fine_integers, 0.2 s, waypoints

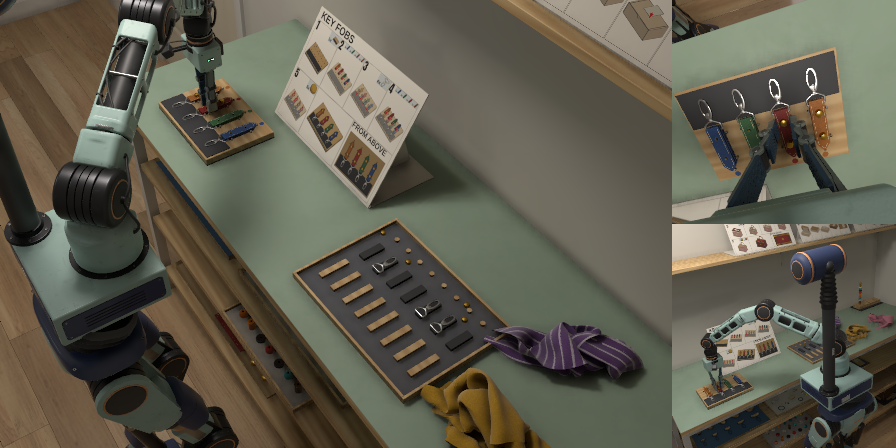R 465 463 901, 0 0 -100, 0 100 0, 21. Base. Camera -196 -1124 2211, 38 58 -72, 83 -55 0
46550,46293,90090,41,-31387,-1,2109,0,0,0

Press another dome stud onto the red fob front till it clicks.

46543,46301,90243,54,-31357,27,2126,-1,1,0
